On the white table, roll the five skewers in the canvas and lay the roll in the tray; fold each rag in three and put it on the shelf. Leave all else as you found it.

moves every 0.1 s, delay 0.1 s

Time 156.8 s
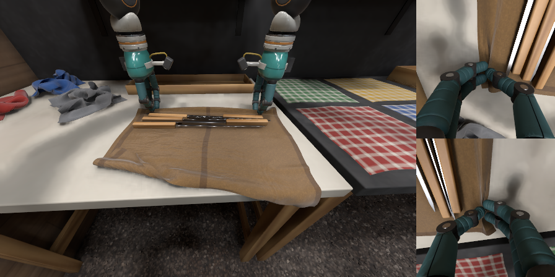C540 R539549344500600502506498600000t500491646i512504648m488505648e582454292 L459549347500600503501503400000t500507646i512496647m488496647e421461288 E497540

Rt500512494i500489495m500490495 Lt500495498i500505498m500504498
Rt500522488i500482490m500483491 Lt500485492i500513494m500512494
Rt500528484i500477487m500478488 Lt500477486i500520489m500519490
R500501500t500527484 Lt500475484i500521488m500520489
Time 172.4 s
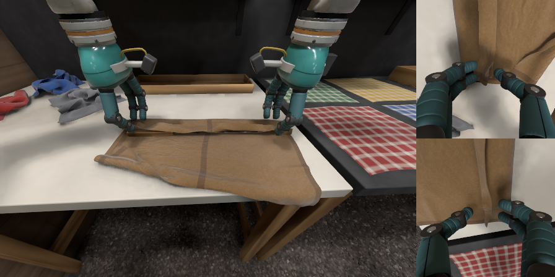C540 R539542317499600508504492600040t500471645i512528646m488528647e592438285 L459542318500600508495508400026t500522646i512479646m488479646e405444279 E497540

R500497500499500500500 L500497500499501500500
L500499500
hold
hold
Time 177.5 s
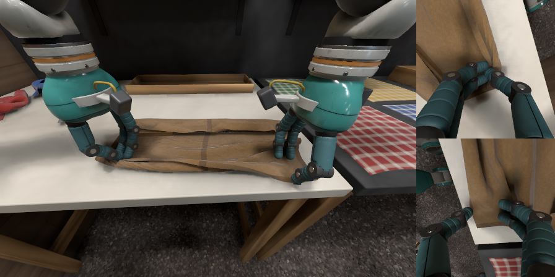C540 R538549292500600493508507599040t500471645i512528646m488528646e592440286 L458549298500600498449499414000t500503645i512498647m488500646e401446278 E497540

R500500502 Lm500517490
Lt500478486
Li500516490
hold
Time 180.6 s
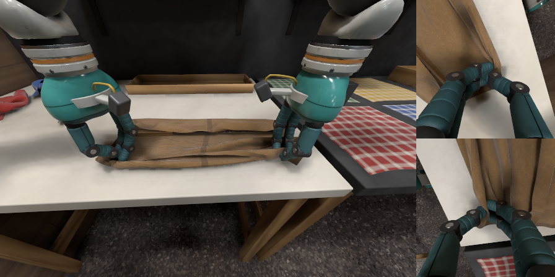C540 R538549298500600500508500600000t500494647i512507648m488506647e593440286 L458549297500600498449498414000t500500644i512504645m488502645e401446277 E497540

R500499499t500528483i500478488m500479489 L500499501500499500500
R501497500t500527483 L500497501500497500500
R501494502i500479489 L500495502500495500500
R500493502e499493498 L500493502500494500500
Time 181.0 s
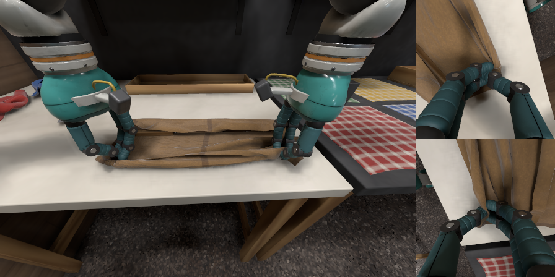C540 R538548298500600500508500600000t500495646i512506647m488506647e593439285 L458548298500600498452498412000t500500644i512504645m488502645e401446277 E497540

R500492503 L500493503500493500500
R500492503 L500493504500493500500t500480487
R500493504500499500500 L500494504500493500500
R500493505 L500493505500493500500
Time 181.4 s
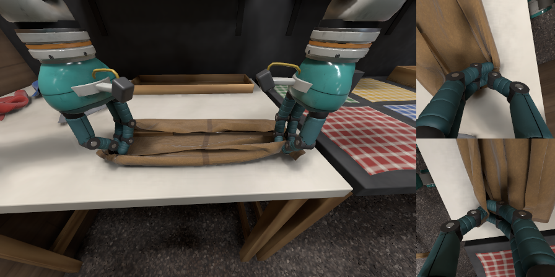C540 R538545300500600500507500600000t500495646i512506647m488506647e593437284 L458545299500600498463499407000t500499643i512504645m488503645e400444277 E497540

R501493504 L499493505500493500500
R501493504500499500500 L499493505500493500500
R500495503 L500494504500494500500
R500497502 L500497503
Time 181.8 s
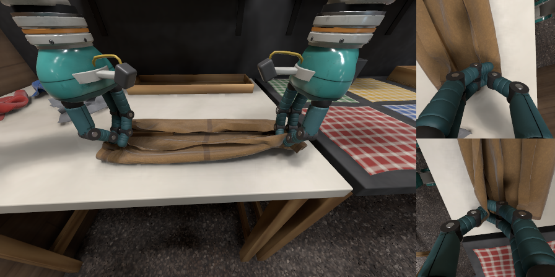C540 R539542301500600500506500600000t500495646i512506647m488506647e594436283 L458542301500600498471499404000t500499643i512504645m488503645e400443276 E497540

L500499501500499500500
hold
hold
R500500500
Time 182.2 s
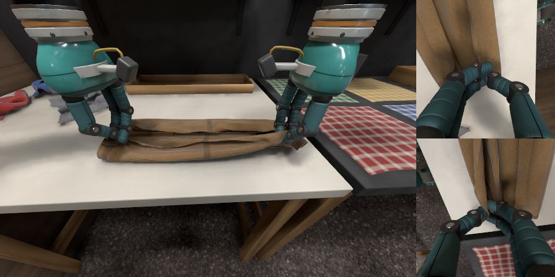C540 R539541302500600500506500600000t500495646i512506647m488506647e594436283 L458541302500600499473499404000t500499643i512504645m488503644e400443276 E497540

hold
R500497502 L500498501500499500500
R500494503 L500494502500498500500
R500488505 L500489505500497500500
R500483508 L500485507500496500500
R501481509 L500482508500495500500e501488497
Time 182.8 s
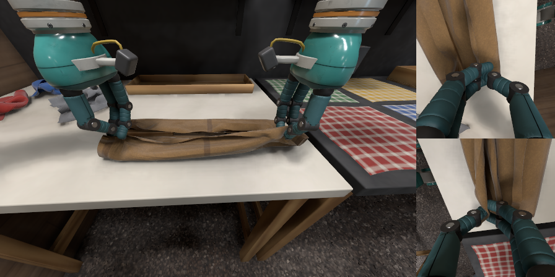C540 R539536304500600500506500600000t500495646i512506647m488506647e595433282 L458537304500600499477499403000t500499643i512504645m488504644e400441275 E497540

R501481509 L499481508500495500500
R501481510 L499482509500496500500
R500481511e500491496 L500483510500496500500
R500482512499500500500e499492497 L500484511499496500500
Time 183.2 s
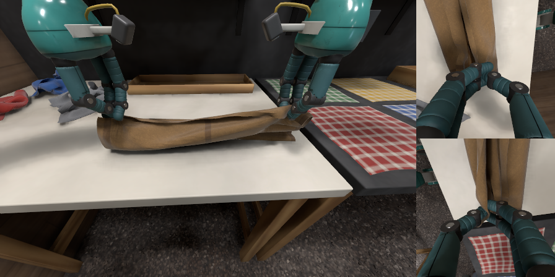C540 R539529308500600500506500600000t500495646i512506647m488506647e596430280 L458530307501600499483499401000t500499643i512504645m488504644e400436274 E497540

R501483513e499495498 L499484512500496500500
R500483513499500500500 L499485512500496501500
R501484513 L500486513500496501500
R501489515 L500490515500497500500
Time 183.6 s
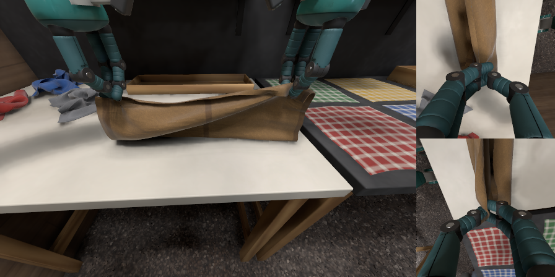C540 R539521313500600499506501600000t500495646i512506647m488506647e596428279 L458523312500600498490498401000t500499643i512504645m488504644e401434274 E497540

R500493518 L500494517500497500500
R501498520500499500500 L500498518500497500500
R501501521 L500501519
R501503521500499500500 L499503519500499500500
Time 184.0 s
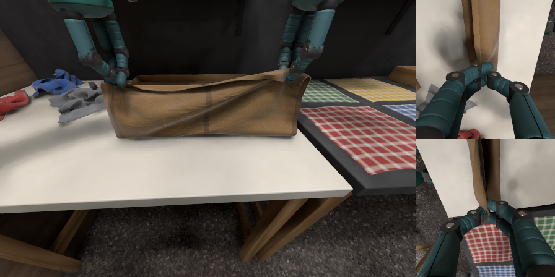C540 R540519321500600498505502600000t500495646i512506647m488506647e594430281 L458521320500600498494498400000t500499643i512504645m488504644e404436276 E497540

R500504520 L499505519500498500500
R500508519e490507508 L500507518501498500500
R501511518501500500500e490507507 L500510517e510506507
R501513517 L500513515
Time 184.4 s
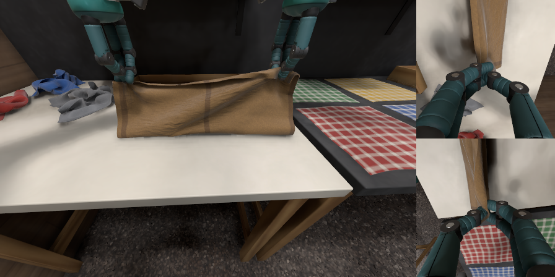C540 R540522331500600498505502600000t500495646i512506647m488506647e590434285 L457524329500600498496498400000t500499643i512504645m488504644e408439279 E497540

R501513516 L501512515501499500500
R500516515501500500500 L500515514
R500515516 L500514514502500500500
R501516514 L500515513
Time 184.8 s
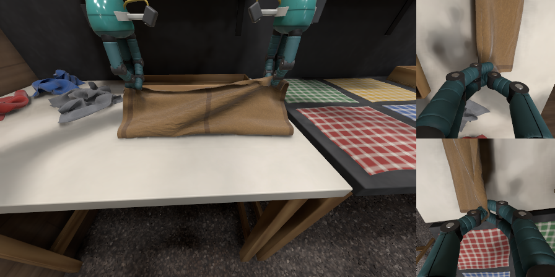C540 R540528337500600499505501600000t500495646i512506647m488506647e586440288 L458529334500600499497499400000t500499643i512504645m488504644e412444282 E497540

R501517512501500500500 L500516511
R500519510 L500517509500499501500
R500519509 L500518508
R500520508 L500519508
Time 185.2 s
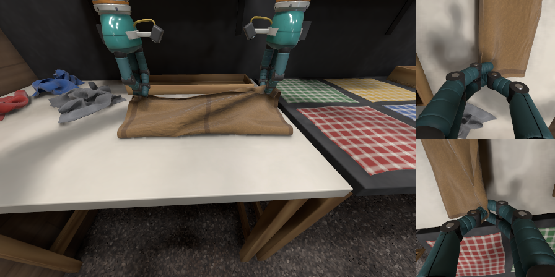C540 R540537343500600500505500600000t500495646i512506647m488506647e584446290 L458538339500600500498500400000t500499643i512504645m488504644e415450285 E497540

R501520508 L500518508
R501516507e493510504 L500514506
R501511505 L500510504
R499505502 L500505502
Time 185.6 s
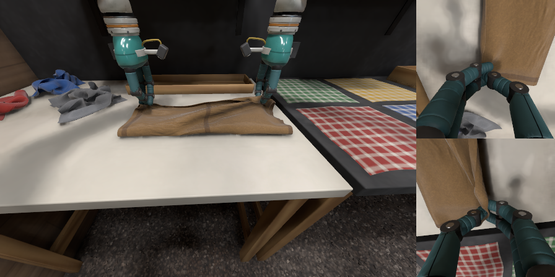C540 R540544346500600500505500600000t500495646i512506647m488506647e581451292 L458544342500600500498500400000t500499643i512504645m488504644e418456286 E497540

Le502498501
hold
R501500500
hold
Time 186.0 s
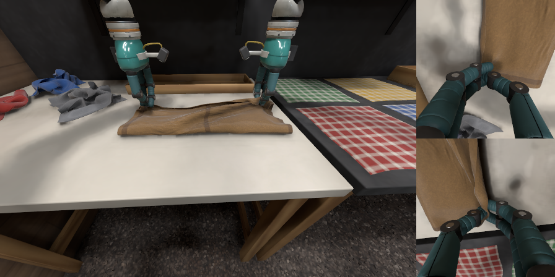C540 R540544346500600500505500600000t500495646i512506647m488506647e581451292 L458544342500600500498500400000t500499643i512504645m488504644e418455287 E497540

hold
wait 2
R500502500 L500501500
R500503500 L500503501
R499505501 L499505502
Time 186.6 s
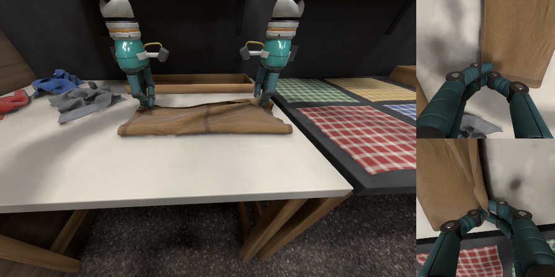C540 R540544346500600500505500600000t500495646i512506647m488506647e581452292 L458545342500600500498500400000t500499643i512504645m488504644e418455287 E497540

R498506501 L499506503
R498507501 L499507504
R498507501 L499507503
R499505500 L499505502
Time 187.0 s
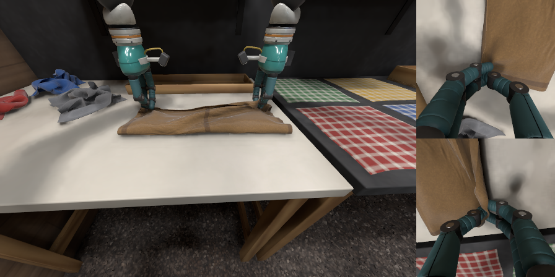C540 R539548346500600500505500600000t500495646i512506647m488506647e580454293 L457548344500600500498500400000t500499643i512504645m488504644e419458287 E497540

R499503500 L500503502
hold
L500501500
hold
hold
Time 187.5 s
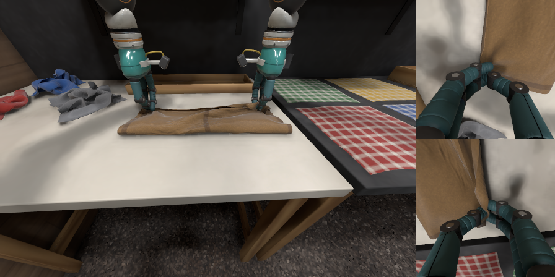C540 R539548346500600500505500600000t500495646i512506647m488506647e579454293 L457548344500600500498500400000t500499643i512504645m488504644e420459287 E497540

hold
Rt500525484i500480489 Lt500482488i500514491m500514492
Rt500515490i500489493m500489494 Lt500492494i500504496m500504497
R500500501t500496497i500504498m500505498 Lt500511500i500488500m500487501
Rt500484500i500514500m500515500 L500499501t500519502i500478502m500478502
Rt500482501i500516501m500517501 Lt500520503i500480502m500478502
Rt500485501i500513501 Lt500522505i500480503m500482503
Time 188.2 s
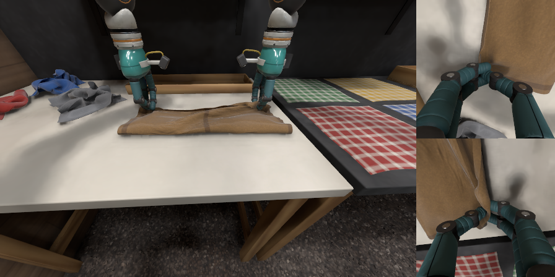C540 R539548346500600500505500600016t500483645i512516646m488516646e579454293 L457548344500600500498500400007t500512644i512488646m488488645e420459287 E497540

Rt500494500i500505500m500505500 Lt500510502m500491501
Rt500499500m500501500
Rt500501500
hold
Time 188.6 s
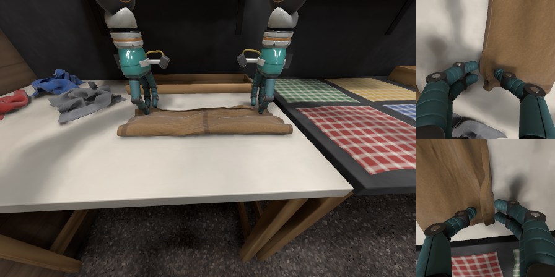C540 R539548346500600500505500600027t500477646i512521646m488521647e579454293 L457548344500600500498500400026t500522646i512479646m488479646e420459287 E497540

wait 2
R500499501 L500499500
hold
L500499501
R500499500
hold
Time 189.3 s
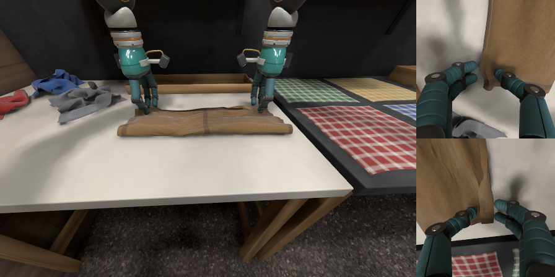C540 R539548347500600500505500600027t500478646i512521646m488521647e579454293 L457548345500600500498500400026t500522646i512479646m488479646e420458287 E497540

hold
L500499500
R500497500 L500496500
R500493500501500500500 L500493499501500500500
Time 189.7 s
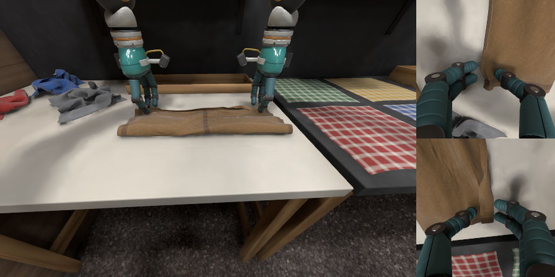C540 R539547347500600500505500600027t500478646i512521646m488521647e579454293 L457547345500600500498500400026t500522646i512479646m488479646e420458287 E497540

R500491500 L501492498
R500492499501500500500 L501492498501500500500
R499493498501500500500 L501492497
R498492497 L501492497501500500500
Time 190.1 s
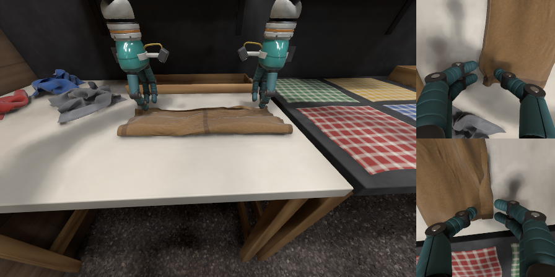C540 R539543346500600502505498600027t500478646i512521646m488521647e581451292 L458543344500600502498502400026t500522646i512479646m488479646e418455287 E497540

R498492496501500500500 L501493497
R498493496 L501493496501500500500
R498493496 L502493496
R498493497e500491498 L502493497
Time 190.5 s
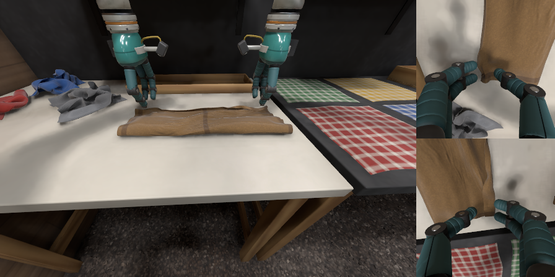C540 R538540345500600503505497600027t500478646i512521646m488521647e582448292 L458540342500600503498503400026t500522646i512479646m488479646e416452286 E497540

R499496498
hold
L500500500
R500500500501500500500
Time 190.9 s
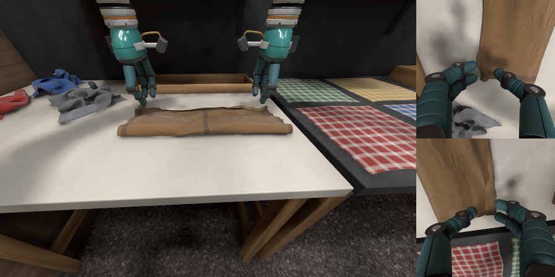C540 R538539344500600503505497600027t500478646i512521646m488521647e582447291 L459539342500600503498503400026t500522646i512479646m488479646e416451286 E497540

hold
hold
R499500498t500496500i500504500m500504500 L501500497t500504500i500496500m500495500e501496499
R497499494499499500500t500487500i500513500m500513500 L503500495t500513500i500488500m500487500e500494499
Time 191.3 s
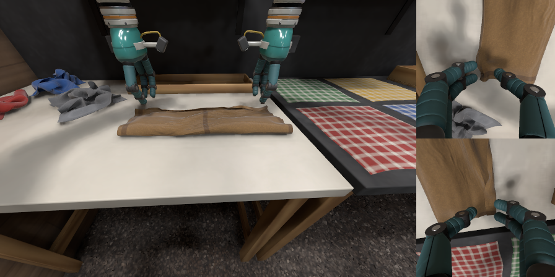C540 R538539344500600504505496600028t500477646i512522646m488522647e582446291 L459539341500600503498503400028t500523646i512478646m488479646e416451285 E497540

R494499489t500479500i500521500m500521500 L506499491t500521500i500480500m500479500e499494499
R493500486499499500500t500475500i500526500m500526500 L508500487499499500500t500525500i500475500m500475500
R492496486t500478500i500522500m500522500 L509496487t500524500i500476500m500476500
R491498484499499500500 L509498486499499500500i500483500
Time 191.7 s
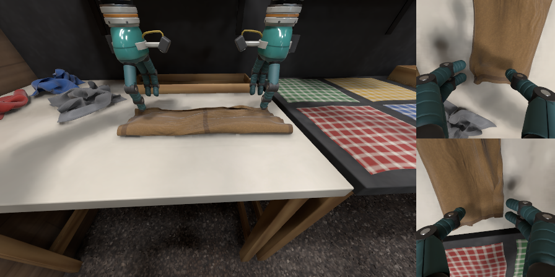C540 R534538337500600503503497600084t500449646i512550647m488550647e582444291 L462538335500600503498503400085t500552646i512450647m488450647e416448285 E497540

R491499484499498500500 L509499486
R492499485 L509499487499499499500
R492498485499499500500 L509498487
R492498484i500501500 L509498486499499500500
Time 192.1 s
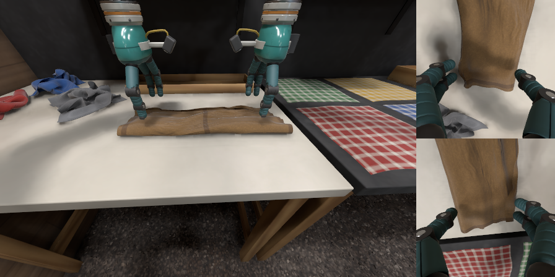C540 R531538331500600502501498600091t500445646i512553647m488553647e582442290 L466538330500600502500502400095t500556646i512445647m488445647e415446284 E497540

R492499484499499500500m500501500 L509498486
R493499485499499500500e496494499 L509499487499500500500
R494499489499499500500 L507499490
R495499493 L505499494499499500500
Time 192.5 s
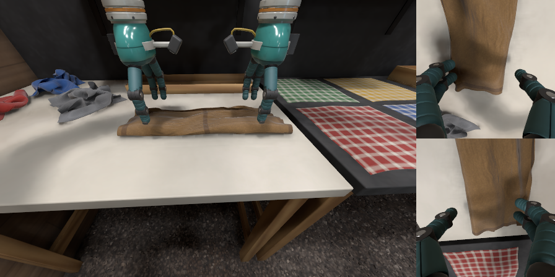C540 R528537325500600501500499600092t500445646i512554647m488554647e581439289 L469537325500600501500501400095t500557646i512445647m488445647e416445284 E497540

R497501496 L502501496
hold
hold
hold
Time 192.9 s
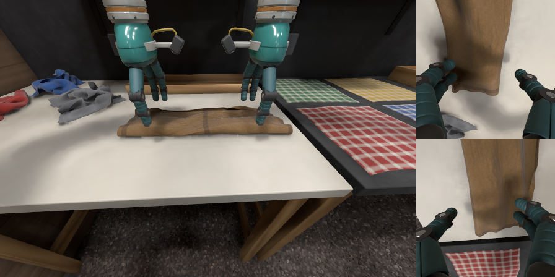C540 R527537324500600500499500600092t500445646i512554647m488554647e581439289 L470537324500600500501500400095t500557646i512445647m488445647e416445284 E497540

hold
R501500498 L501500499 B501500500
R502500496 L502500497 B503501500
R502500495 L502500495 B506502500
R503500493 L502501493 B508503500
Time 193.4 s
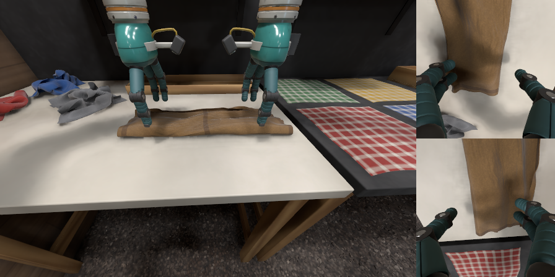C540 R526538321500600500497500600092t500445646i512554647m488554647e581439289 L468538320500600500504500400095t500557646i512445647m488445647e415445280 E497540

R504500491 L503501491e500494499 B510504500
R504501489 L505500489 B511504500
R504500488 L505500487 B513504499
R505499488 L505500487 B513504499
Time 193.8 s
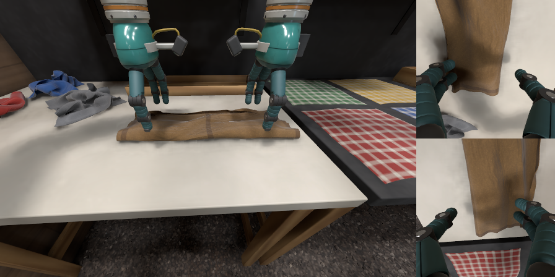C540 R530535320500600500499500600092t500445646i512554647m488554647e585435290 L473535319500600500502500400095t500557646i512445647m488445647e417440285 E497540

R506500487 L506500487 B514505500
R506501486 L506500486 B514505500
R505500486e504493496 L505500486 B514505500
R505500486 L505500487 B514505500
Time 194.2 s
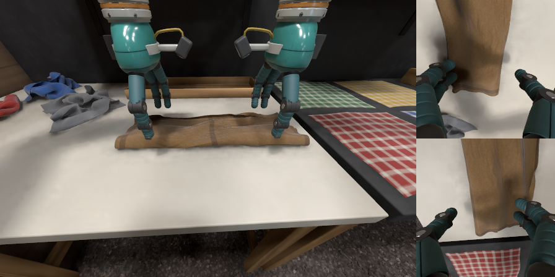C539 R530537315500600500499500600092t500445646i512554647m488554647e586434289 L473537315500600500501500400095t500557646i512445647m488445647e415440286 E497540

R504500488 L505500488 B513504500
R504500489 L505500489 B511504499
R504500491 L504500490 B509503499
R504500491 L503499491 B508503500
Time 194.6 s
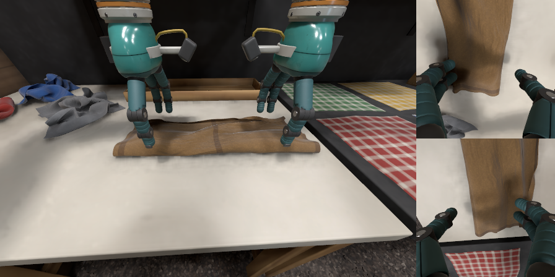C540 R533536308500600500499500600092t500445646i512554647m488554647e589432286 L475536308500600500502500400095t500557646i512445647m488445647e416439284 E497540

R503500494 L502500494 B506502500
R501500497 L502500497500500499500 B504501500
Le502497500
R501500499500499500500
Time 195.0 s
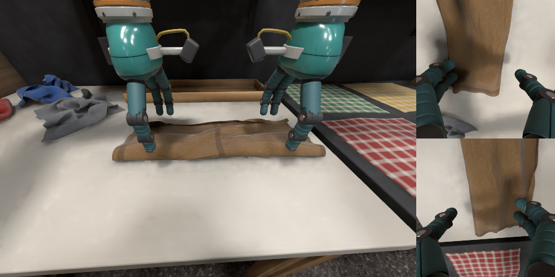C540 R532534301500600500499500600092t500445646i512554647m488554647e588430280 L474534301500600500501500400095t500557646i512445647m488445647e414436279 E497540

hold
hold
hold
R500499500 L500499500
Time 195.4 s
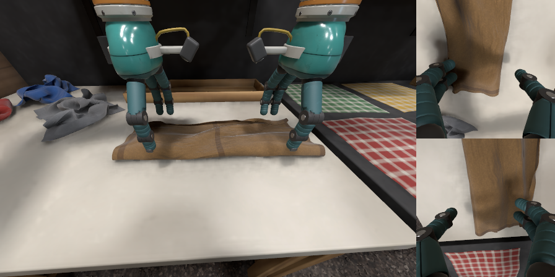C540 R532534301500600500499500600092t500445646i512554647m488554647e588430280 L474534301500600500501500400095t500557646i512445647m488445647e414436279 E497540

R500498500 L500498500
R500498500e504502502 L500498500e496502503
R500499500e508507504 L500499500e493506506
Re510511505 Le491510507
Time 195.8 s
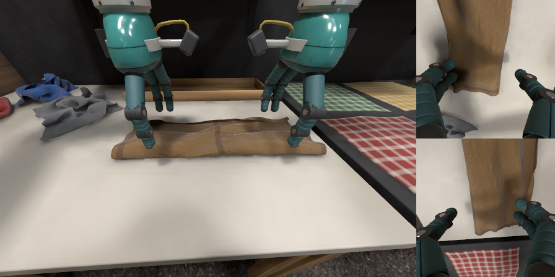C540 R532533301500600500499500600092t500445646i512554647m488554647e589431281 L474533300500600499501499400095t500557646i512445647m488445647e413436280 E497540

Re510508501 Le491507504
R500498500e509511501 L500498500e493510504
R500500500e508512501 L500500500e494510504
Re506511501 Le495509503
